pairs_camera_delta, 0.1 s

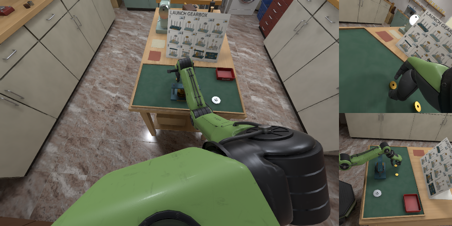R 57 -249 802, 0 45 89, -6 -89 45, 21, tips 15 22 124, 15 72 125, 6 43 70, -10 40 65. Base. Camera 639, 0 -45 -89

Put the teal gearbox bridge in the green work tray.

position x=+0 y=-12 z=-23 rotation rx=+0.0 ry=+0.2 rz=+0.4 grip=+9 thumb thumb_x=+0 thumb_y=-6 thumb_z=+0 index index_x=+0 index_y=+6 index_z=+0 middle middle_x=+0 middle_y=+0 middle_z=+2 ring ring_x=+0 ring_y=+0 ring_z=+1 | base forward=+0 left=+0 turn_left=+0.0
